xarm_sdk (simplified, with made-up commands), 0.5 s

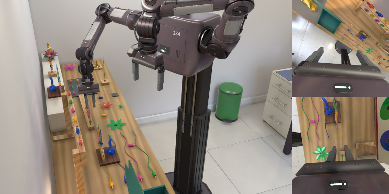R 354 -370 194, 18 30 -94, 88 -48 1, 26. L 452 145 559, 0 0 -100, 0 -100 0, 110. Base. Camera 1202 837 1083, -63 -59 -50, -68 73 0
right.set_servo_cartesian([353.6, -370.0, 193.7, 179.2, -20.2, 61.6])
right.set_gripper_position(200)
left.set_servo_cartesian([451.7, 145.3, 559.3, -179.9, 0.1, 0.0])
left.set_gripper_position(850)
base.move(0.0, 0.0, 0.0)

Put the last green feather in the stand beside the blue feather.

right.set_servo_cartesian([320.0, -440.2, 147.3, 179.0, -20.2, 61.7])
left.set_servo_cartesian([451.4, 145.0, 559.5, -179.9, 0.2, 0.0])
base.move(0.2, 0.0, 0.0)
